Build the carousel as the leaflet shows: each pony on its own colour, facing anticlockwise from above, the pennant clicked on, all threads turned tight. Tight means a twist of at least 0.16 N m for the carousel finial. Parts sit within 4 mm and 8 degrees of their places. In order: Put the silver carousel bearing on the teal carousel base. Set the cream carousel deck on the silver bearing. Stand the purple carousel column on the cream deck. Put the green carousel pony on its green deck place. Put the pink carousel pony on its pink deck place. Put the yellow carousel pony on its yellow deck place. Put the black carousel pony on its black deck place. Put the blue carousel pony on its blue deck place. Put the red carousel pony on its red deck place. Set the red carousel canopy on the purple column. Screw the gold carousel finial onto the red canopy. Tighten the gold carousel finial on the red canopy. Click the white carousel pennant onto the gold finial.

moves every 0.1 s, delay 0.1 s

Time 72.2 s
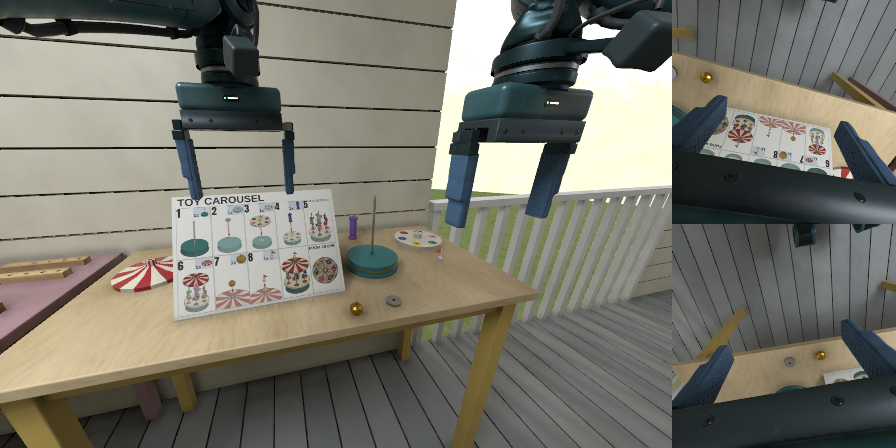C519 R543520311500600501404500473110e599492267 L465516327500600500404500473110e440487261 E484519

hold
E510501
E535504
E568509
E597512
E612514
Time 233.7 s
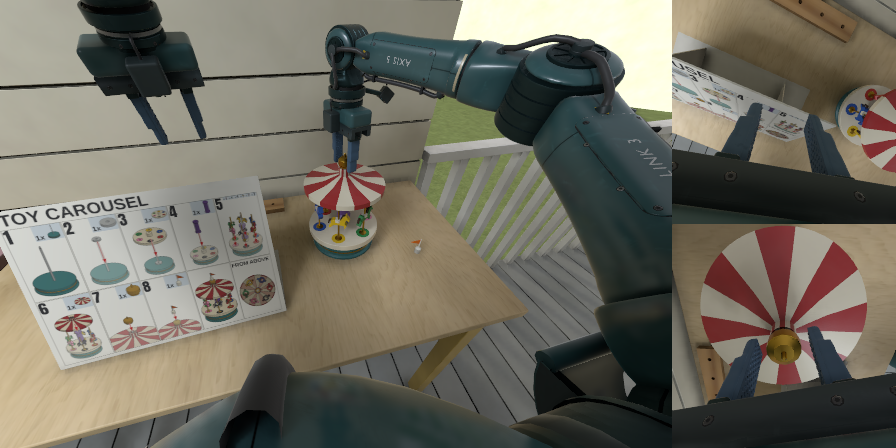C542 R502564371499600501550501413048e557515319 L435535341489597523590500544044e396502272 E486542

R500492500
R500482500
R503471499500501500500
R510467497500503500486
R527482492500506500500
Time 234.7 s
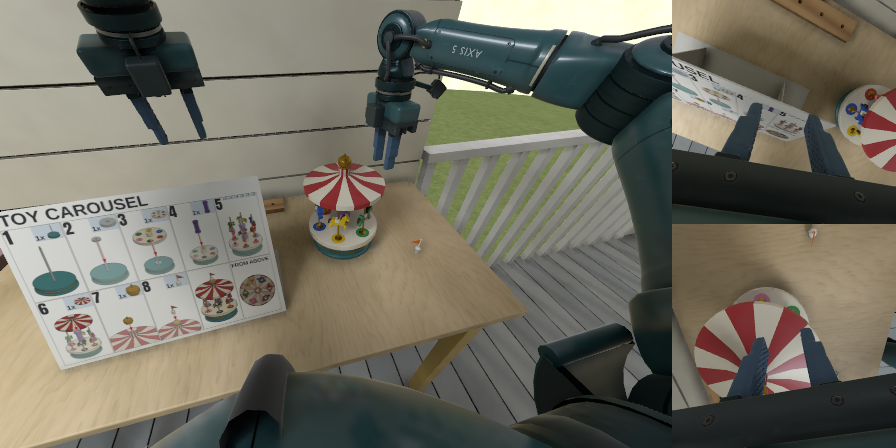C542 R525562365499600501537501407034e578513314 L435535341489597523590500544044e396502272 E486542

R535544491500507500500
R533545491499509500500
R532546491499511500500e526517487
R531546491500512500500e523515487
R529543492500512500500
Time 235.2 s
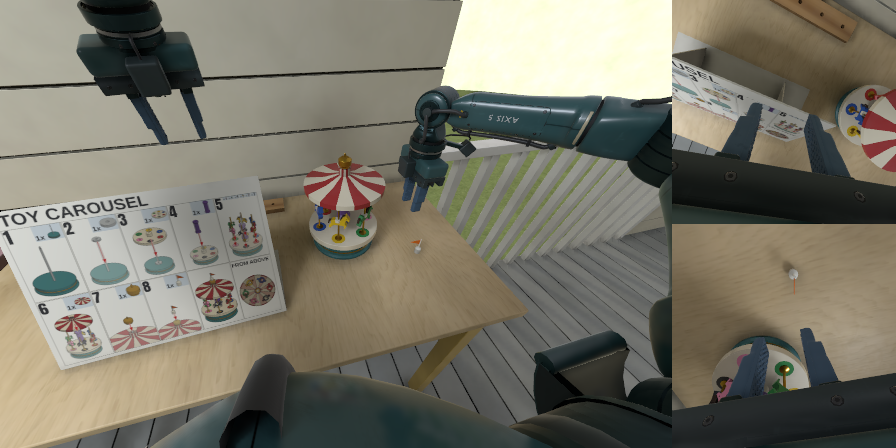C542 R546589359499600501518501402034e598526305 L435535341489597523590500544044e396502272 E486542

R526539493500512500500
R519529495500510500500
R511518497500506500500
R505508499
hold
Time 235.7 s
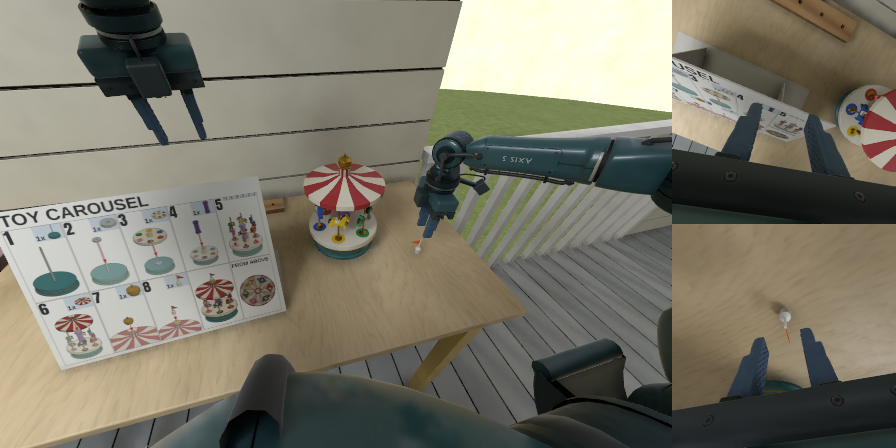C542 R555603357499600501504501400034e604531302 L435535341489597523590500544044e396502272 E486542

hold
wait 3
R499499500
hold
hold
R500501500500501500490
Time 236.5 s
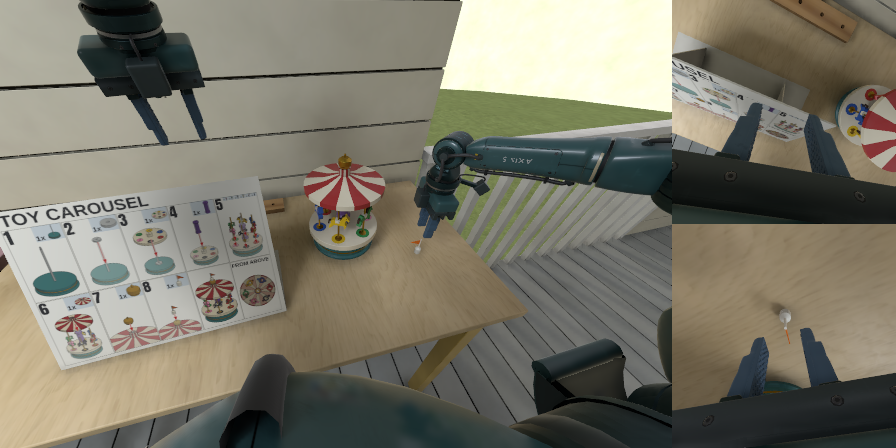C542 R555603357499600501504501400034e604531301 L435535341489597523590500544044e396502272 E486542

R500508500
R500517499500500499485
R500526499
R500530500500500500500
R500525500
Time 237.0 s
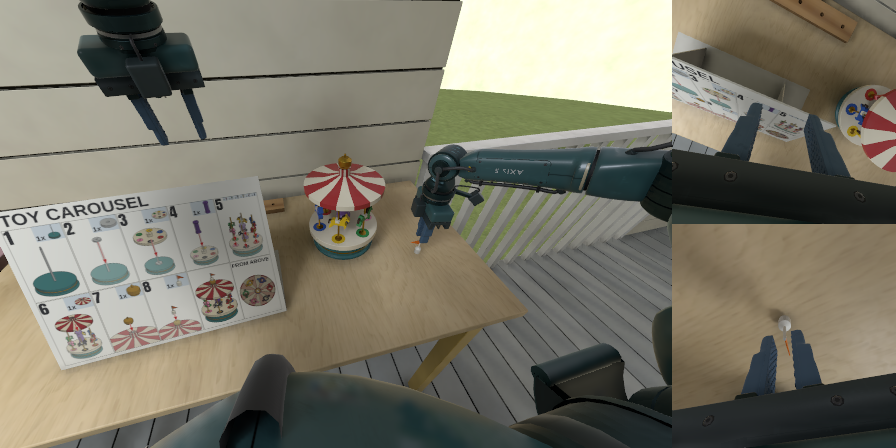C542 R554611357500600501503501400017e603533303 L435535341489597523590500544044e396502272 E486542

R501516500500501500483
R501507500
R500502500
hold
R500499500
